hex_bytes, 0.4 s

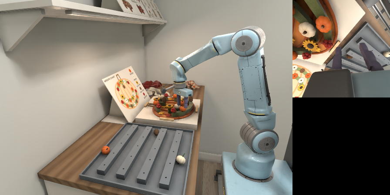R 165 368 914, 3 100 -4, 51 -5 -86, 42. Base. Camera 1363, -1 34 94, 100 4 0

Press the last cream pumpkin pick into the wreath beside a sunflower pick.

511A577F778B6281E76A3800800800
